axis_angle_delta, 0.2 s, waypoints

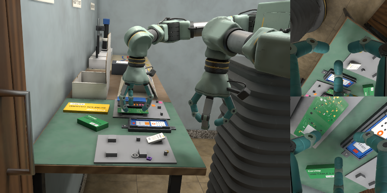R 546 -46 920, 0 0 -100, -22 98 0, 63, tips 0 -43 147, 33 19 146, -33 19 146. L 358 215 965, 0 0 -100, 47 88 0, 36, tips 0 26 133, 22 -13 133, -22 -13 133. Base. Camera 599 846 1235, -10 -95 -29, -99 8 7

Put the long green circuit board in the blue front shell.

right position: -0.1 -2.6 0.3; rotation: -0.01 0.01 -1.00 7.6; gripper: 6.8; thumb: 0.0 0.1 0.0; index: 0.4 0.2 0.0; middle: -0.4 0.2 0.1
left position: 0.0 0.1 -0.1; rotation: -0.05 -0.14 0.99 0.3; gripper: 3.6; thumb: 0.0 0.1 0.0; index: 0.0 0.1 0.0; middle: -0.1 0.0 0.0
base: 0.0 0.0 0.0
